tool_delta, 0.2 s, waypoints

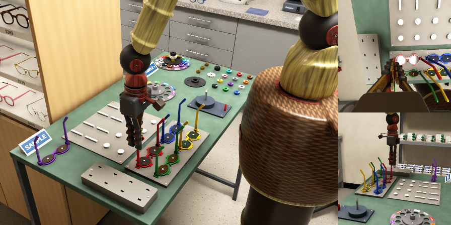R -79 651 809, -1 100 0, 50 0 87, 3. Base. Camera 754, 2 55 83, 100 -3 0

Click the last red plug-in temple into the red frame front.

R498501516500500500497 B500500500
